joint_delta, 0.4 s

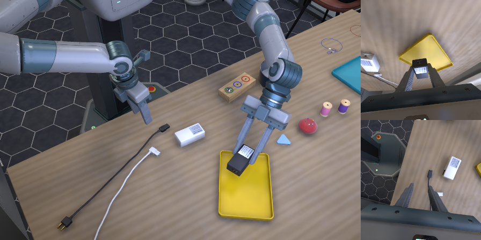R joints 111 59 -124 129 -87 61 -23, 466 -266 86, 1 19 -98, 100 -4 0, 50. L joints 76 0 -74 42 96 -63 -48, 788 -150 70, 8 -61 -79, 99 14 -1, 45. Torso joints 627. Camera 1097 -700 922, -48 45 -75, 70 71 -1

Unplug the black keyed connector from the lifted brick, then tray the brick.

L474467511418491524442490
